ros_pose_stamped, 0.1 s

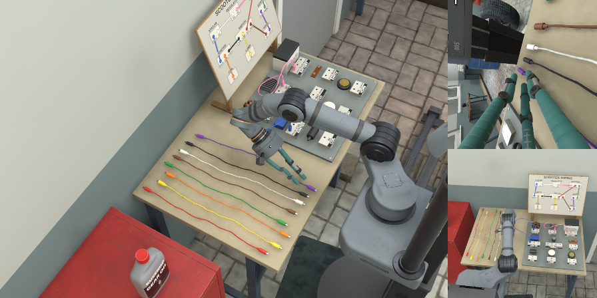R 382 -38 28, -81 6 -59, 35 85 -40, 24. Base. Camera 2 911 1653, 34 -46 -82, -85 -52 -6
pose: {position: {x: 0.3815, y: -0.0381, z: 0.0279}, orientation: {x: -0.258, y: -0.853, z: 0.101, w: 0.443}}
gripper: {position: 0.0241}
base: {forward: 0.0000, left: 0.0000, turn_left: 0.000}

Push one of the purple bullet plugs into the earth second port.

pose: {position: {x: 0.3623, y: -0.0377, z: 0.0193}, orientation: {x: -0.261, y: -0.852, z: 0.096, w: 0.443}}
base: {forward: 0.0000, left: -0.0001, turn_left: 0.000}
